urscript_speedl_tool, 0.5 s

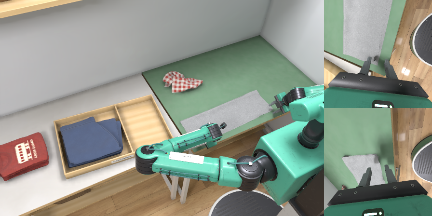R 700 1341 1140, -28 91 32, 39 41 -83, 40. L 258 1340 904, -8 91 41, 42 40 -81, 40. Base. Camera 2166, 2 76 64, 100 -3 0

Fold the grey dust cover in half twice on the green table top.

speedl(in_tool([0.008, -0.080, -0.054, -0.34, 0.10, 0.00]), a=5) # right
rq_move(162) # right
speedl(in_tool([0.020, -0.075, -0.051, -0.34, -0.11, 0.01]), a=5) # left
rq_move(163) # left
set_base([0.000, 0.000, 0.000])
